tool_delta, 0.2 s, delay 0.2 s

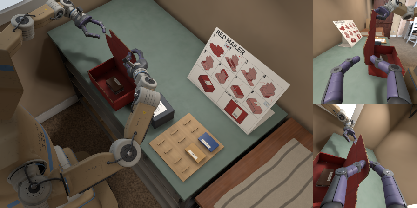R -111 948 854, -29 24 93, 77 -51 38, 0, tips 0 -5 144, 0 8 146. L -280 1046 1076, 79 17 -59, -60 0 -80, 23, tips 0 21 146, 0 -19 146. Base. Camera 1985, 0 84 53, 100 0 0

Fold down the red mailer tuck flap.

R474478507474500410500t500526483i500459467 L500500500500500500501t500500500i500500500 B500500500
